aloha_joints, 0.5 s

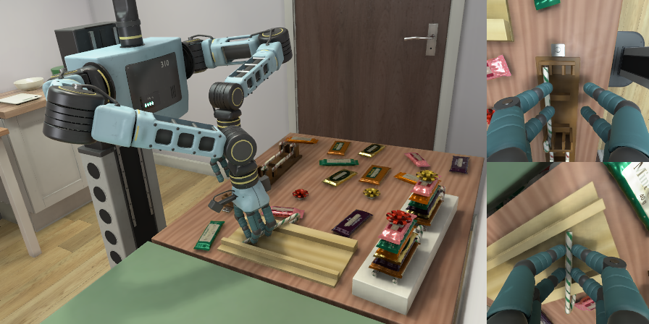R joints 99 40 -117 94 -84 60 80, 516 -166 25, 9 11 -99, -88 48 -2, 5, tips 18 -10 132, 19 12 132, -19 11 132, -19 -10 132. L joints 97 17 -104 111 -89 75 -87, 357 -15 65, 1 -3 -100, -100 0 -1, 39, tips 19 28 131, 19 -28 132, -19 -26 131, -19 26 131. Torso joints 643. Base. Camera 924 -811 544, -51 76 -41, 85 52 -8
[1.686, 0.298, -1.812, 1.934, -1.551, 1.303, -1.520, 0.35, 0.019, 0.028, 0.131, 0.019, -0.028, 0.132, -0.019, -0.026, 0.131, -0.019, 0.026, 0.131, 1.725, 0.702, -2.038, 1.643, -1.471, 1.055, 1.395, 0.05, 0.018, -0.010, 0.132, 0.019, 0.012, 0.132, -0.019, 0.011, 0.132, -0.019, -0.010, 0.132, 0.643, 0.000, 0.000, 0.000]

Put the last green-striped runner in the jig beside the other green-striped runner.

[1.685, 0.394, -1.796, 2.033, -1.656, 1.193, -1.280, 0.33, 0.019, 0.027, 0.131, 0.019, -0.026, 0.132, -0.019, -0.027, 0.131, -0.019, 0.027, 0.131, 1.745, 0.724, -2.019, 1.660, -1.441, 1.078, 1.382, 0.00, 0.018, 0.000, 0.127, 0.019, -0.003, 0.125, -0.019, -0.002, 0.125, -0.019, 0.003, 0.125, 0.643, 0.000, 0.000, 0.000]
